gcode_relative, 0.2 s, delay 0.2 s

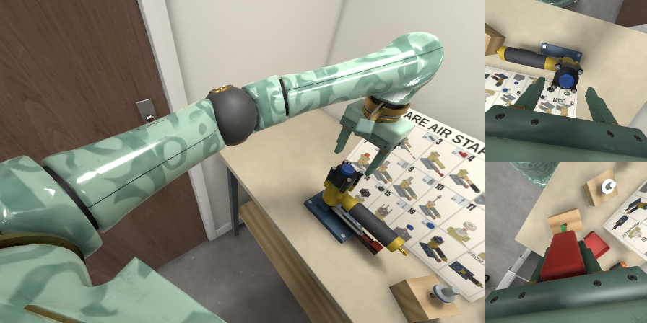R 313 -384 236, 0 0 -100, 93 38 0, 42. L 541 -27 230, 0 0 -100, 48 88 0, 72. Base. Camera 130 38 571, 60 33 -73, 49 -87 0

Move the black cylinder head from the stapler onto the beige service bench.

T1 G91 G1 X-0.4 Y0.0 Z-31.6 A0.0 B0.0 C0.0 S32.0
